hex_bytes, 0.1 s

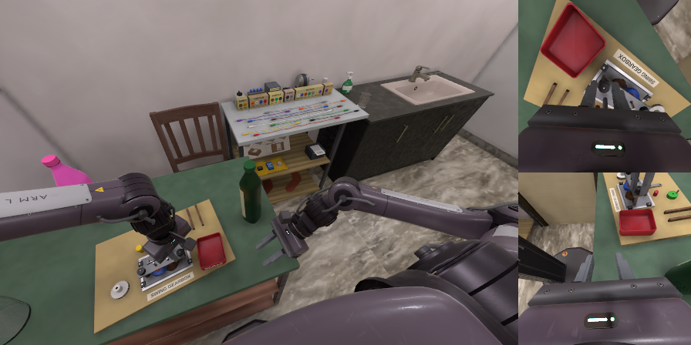R 14 578 216, -71 64 -30, -39 0 92, 40. L -237 597 229, 0 100 0, -52 0 -86, 28. Base. Camera 670, 0 73 68, 100 0 0

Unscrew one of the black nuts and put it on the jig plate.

800800800800800800A2E8087FB7FD7F8807AB3BFC800800800
